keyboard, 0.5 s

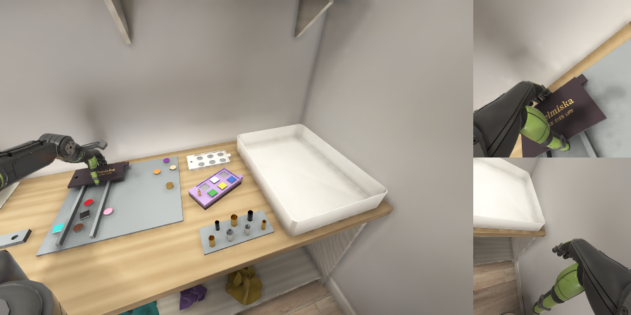R 418 303 126, 0 100 0, 39 0 92, 96, tips 15 -12 123, 21 106 124, 4 106 125, -13 107 122, -28 104 102. L -533 505 559, -1 100 -1, 30 -1 -96, 91, tips 16 5 125, 21 -100 125, 4 -101 125, -13 -101 121, -28 -97 106. Base. Camera 546, 0 61 79, 100 0 0

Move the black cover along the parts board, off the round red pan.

L> d1 f6 s2 k1 x14 thumb -1 10 1 index 1 -6 0 middle 0 -3 0 ring 1 -1 0
